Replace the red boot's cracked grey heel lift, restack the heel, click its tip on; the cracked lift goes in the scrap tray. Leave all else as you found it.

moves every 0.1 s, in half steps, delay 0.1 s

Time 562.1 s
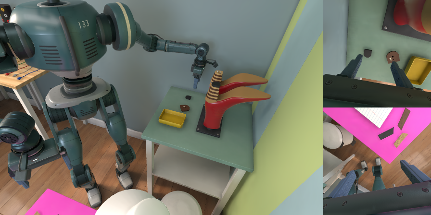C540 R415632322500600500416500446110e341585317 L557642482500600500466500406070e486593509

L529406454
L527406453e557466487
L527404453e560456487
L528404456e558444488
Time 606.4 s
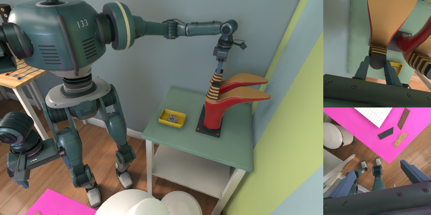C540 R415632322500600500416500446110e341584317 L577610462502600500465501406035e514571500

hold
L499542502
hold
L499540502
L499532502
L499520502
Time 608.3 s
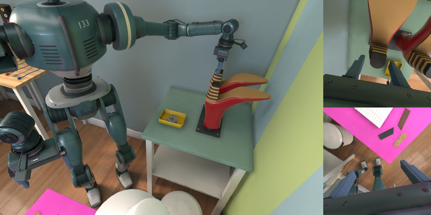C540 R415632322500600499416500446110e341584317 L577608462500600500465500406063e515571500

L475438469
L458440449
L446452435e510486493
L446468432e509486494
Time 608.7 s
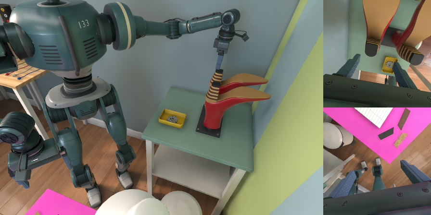C540 R415632322500600500416500446110e341584317 L572597456500600500465500406080e517569498

L453484443e510486493
L472494464
hold
hold
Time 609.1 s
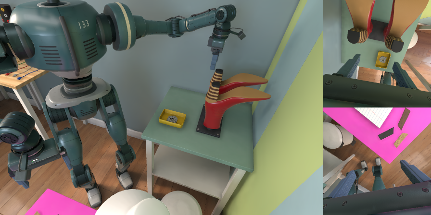C540 R415632322500600500416500446110e341585317 L563592444501600500465501406080e519567497

hold
hold
hold
hold
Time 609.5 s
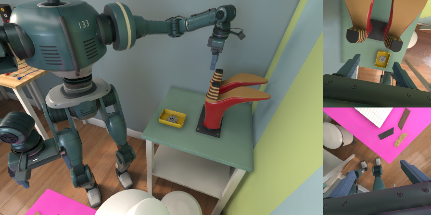C540 R415632322500600500416500446110e341585317 L563592444500600500465500406080e519567497

hold
hold
hold
hold
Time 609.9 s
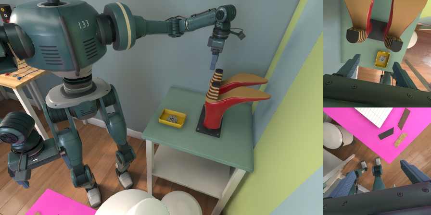C540 R415632322500600500416500446110e341585317 L563592444500600500465500406080e519567497

hold
hold
hold
hold
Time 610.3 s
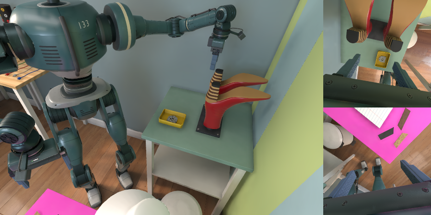C540 R415632322500600500416500446110e341585317 L563592444500600500465500406080e519567497

done
